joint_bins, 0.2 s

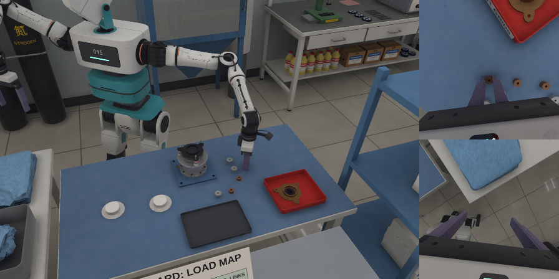R joints -27 130 23 115 -61 68 -144, 395 -321 226, 0 0 -100, 0 -100 0, 128. L joints 104 110 -124 74 91 -69 -115, 186 712 13, 0 0 -100, 99 15 0, 20. Torso joints 388. Base. Camera 1271 948 1068, -72 -27 -63, -35 94 0

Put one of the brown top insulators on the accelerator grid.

128 128 128 128 128 128 128 255 128 128 128 128 128 128 128 1 128 128 128 128
